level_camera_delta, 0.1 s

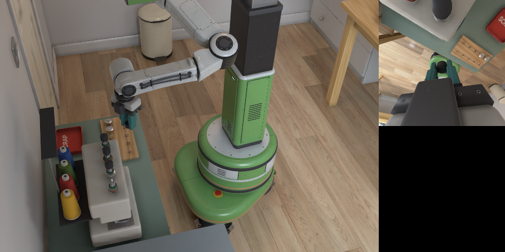R -211 1128 1207, 0 100 -1, -82 1 57, 26. Base. Camera 2128, 0 69 73, 100 0 0

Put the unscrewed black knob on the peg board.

R494540537501518500475 B500500500
